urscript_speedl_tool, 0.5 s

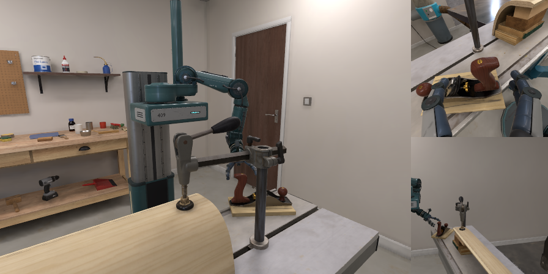R 144 346 869, 4 48 -88, -100 10 1, 102, tips 0 -59 123, 10 57 123, -10 57 124. Camera 1343, 0 21 98, 100 1 0

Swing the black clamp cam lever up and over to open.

speedl(in_tool([0.113, -0.013, -0.161, -0.02, -0.07, -0.66]), a=5)
rq_move(83)
set_thumb([0.000, 0.016, 0.001])
set_index([0.000, -0.014, 0.001])
set_middle([0.000, -0.017, 0.001])
